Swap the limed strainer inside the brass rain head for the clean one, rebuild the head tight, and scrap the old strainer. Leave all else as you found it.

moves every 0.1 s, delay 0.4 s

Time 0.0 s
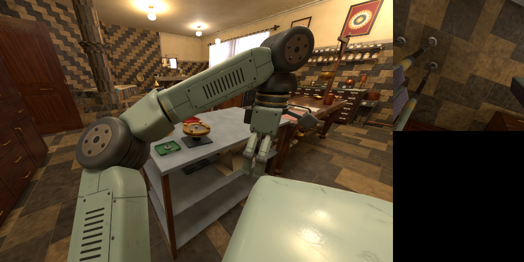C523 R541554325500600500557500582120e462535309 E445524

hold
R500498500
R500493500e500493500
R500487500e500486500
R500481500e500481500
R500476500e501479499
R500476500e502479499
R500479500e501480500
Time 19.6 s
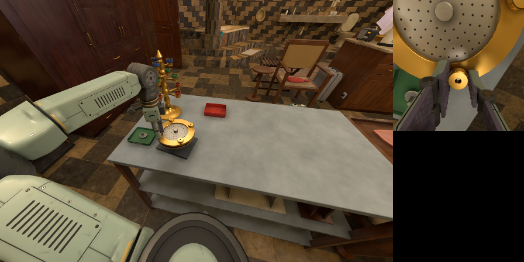C543 R458605356500600500533500405023e419549275 E497544

hold
R500501500500501500510
hold
hold
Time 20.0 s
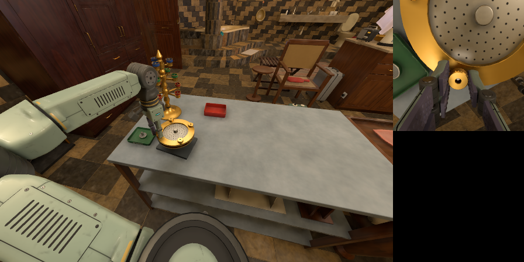C543 R458604356500600500569500427023e420548274 E497544

hold
R500499500500504500500
R500499500500525500500
R500500500500547500500
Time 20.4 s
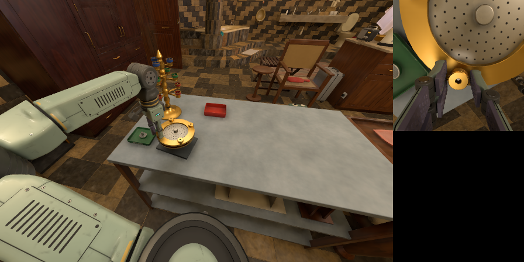C543 R458605356500600500568500427033e420548275 E497544

R500500500500557500500
R500499500500558500500
R500500500500560500500
R500500500500559500500e496520506
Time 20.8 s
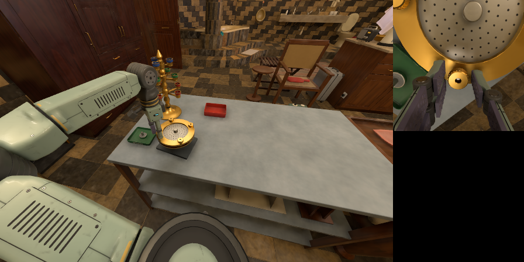C543 R458605356500600500547500412033e419550275 E497544

R500500500500559500500e498508502
R500500500500559500500e500500500
R500500500500558500500
R500500500500558500500e501498501
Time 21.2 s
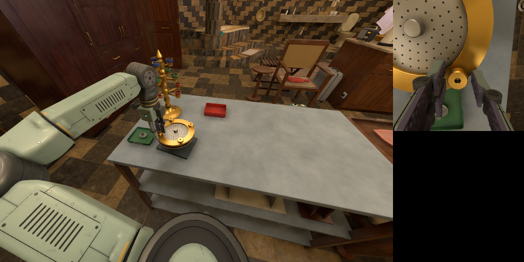C543 R458604356500600500461500408033e417557277 E497544

R500500500500559500500
R500500500500559500500e500498499
R500501500500560500500e501497500
R500500500500560500500
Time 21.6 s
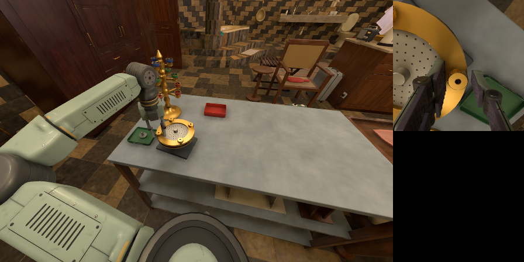C543 R458604356501600500404501473033e416561278 E497544

R500500500500559500500e501498501
R500500500500560500500
R500499500500560500500e500499500
R500500500500558500500e501496499
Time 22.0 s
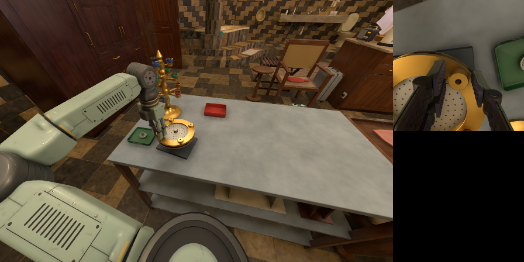C543 R458605356500600500419500558033e417559277 E497544

R499500500500559500500
R500500500500560500500e501497500
R500500501500559500500
R500500500500554500467e499506502
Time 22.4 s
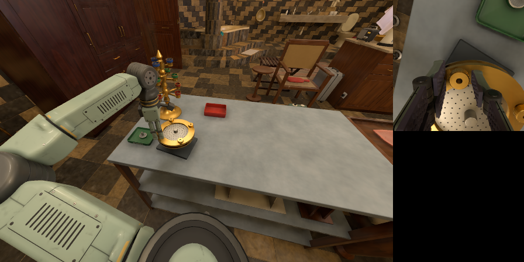C543 R458605356500600500495500600033e417560278 E497544

R500501500500535500500
R500500500500512500500
hold
hold
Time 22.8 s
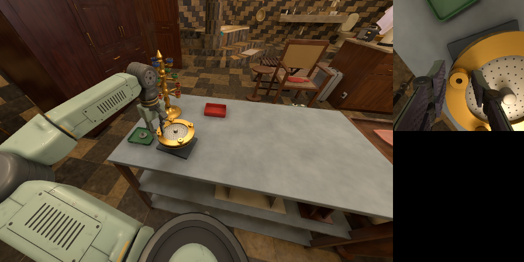C543 R458604356500600500575500567033e417560278 E497544

hold
hold
hold
R499500499500495500500
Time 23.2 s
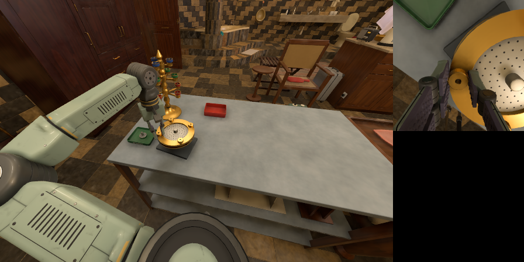C543 R458605356500600500587500550023e416561278 E497544

R499500499500475500500
R499500499499452500500
R499500499499443500500
R499500499499440500500
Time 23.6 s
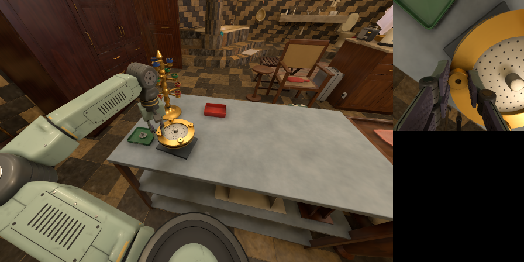C543 R458605356500600500586500551022e416561278 E497544

R500500499499440500500
R500500499499439500500
R500500499499440500500e503490498
R500500499499440500500e502495499
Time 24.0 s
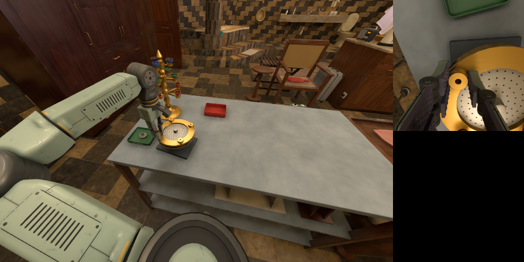C543 R458605356500600500535500594022e417557277 E497544

R500500499499441500500e501497499
R500500499499441500500e500500500
R500500499499440500500e499501500
R500500499500441500500e499502500
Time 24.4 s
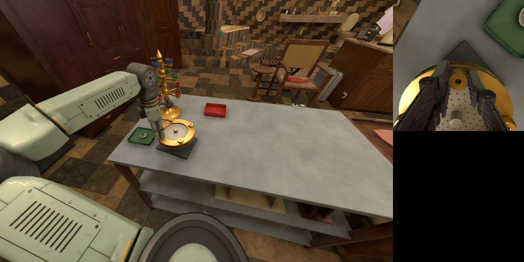C543 R458605356500600500447500585022e419551275 E497544

R500500499500440500500e500501501
R500500500500441500500e500501500
R500500500500440500500e500501501
R500500500500441500500e499501499
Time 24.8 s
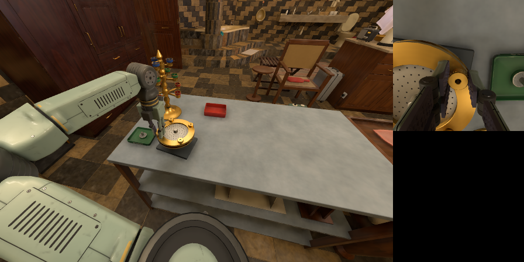C543 R458605356500600500401500512022e419550275 E497544

R500500500500442500500e501496499
R500500500500442500500e500500500
R499500500500441500500e500500499
R499500500500441500500e499503500
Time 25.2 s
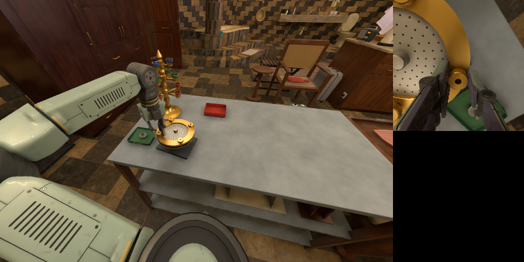C543 R458605356500600500430500429022e419551275 E497544

R499500500500441500500
R499500500500444500500e504488497
R499500500500466500500
R499500500500488500500
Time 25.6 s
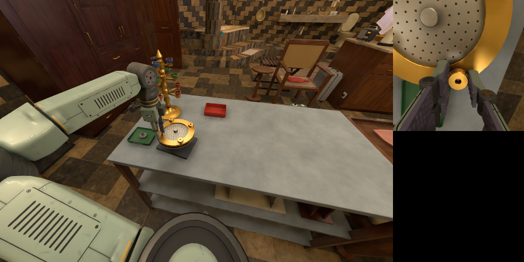C543 R458604356500600500510500401022e419550275 E497544

hold
hold
R499500499500500500510
hold
